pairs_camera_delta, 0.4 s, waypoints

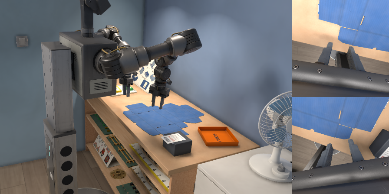R 66 51 1688, -12 90 41, 87 30 -39, 40. L -133 -20 1959, -2 96 30, 54 26 -80, 40. Base. Camera 1629, 6 -93 -36

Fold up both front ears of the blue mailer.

R: position x=+6 y=+89 z=-4 rotation rx=-2.4 ry=+26.3 rz=+11.4 | L: position x=+8 y=+35 z=+9 rotation rx=+0.0 ry=+0.0 rz=-0.1 | base forward=+0 left=+0 turn_left=+0.0
